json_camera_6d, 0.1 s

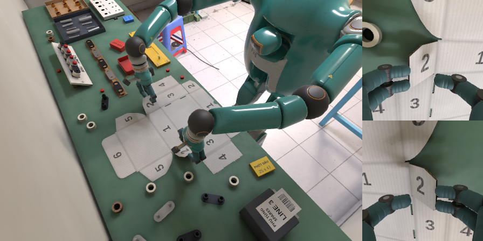R -137 -95 922, 11 71 70, -54 -54 64, 32, tips 0 -24 130, 12 24 131, -12 25 131. L 27 104 783, -11 42 90, -54 -79 30, 31, tips 0 24 129, 12 -24 130, -12 -25 131. Base. Camera 751, -1 -57 -82
{"right": {"position": [-0.137, -0.095, 0.922], "rotation": [-0.832, 0.451, -0.324, -0.544, -0.541, 0.641], "gripper": 0.032, "thumb": [0.000, -0.024, 0.130], "index": [0.012, 0.024, 0.131], "middle": [-0.012, 0.025, 0.131]}, "left": {"position": [0.027, 0.104, 0.783], "rotation": [-0.834, 0.452, -0.316, -0.540, -0.786, 0.300], "gripper": 0.031, "thumb": [0.000, 0.024, 0.129], "index": [0.012, -0.024, 0.130], "middle": [-0.012, -0.025, 0.131]}, "base": [0.000, 0.000, 0.000]}

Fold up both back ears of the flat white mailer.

{"right": {"position": [-0.125, -0.087, 0.904], "rotation": [-0.827, 0.460, -0.324, -0.547, -0.521, 0.656], "gripper": 0.028, "thumb": [0.000, -0.025, 0.129], "index": [0.012, 0.020, 0.130], "middle": [-0.012, 0.020, 0.130]}, "left": {"position": [0.015, 0.083, 0.784], "rotation": [-0.834, 0.450, -0.320, -0.536, -0.797, 0.278], "gripper": 0.027, "thumb": [0.000, 0.024, 0.129], "index": [0.012, -0.020, 0.129], "middle": [-0.012, -0.020, 0.129]}, "base": [0.000, 0.000, 0.000]}
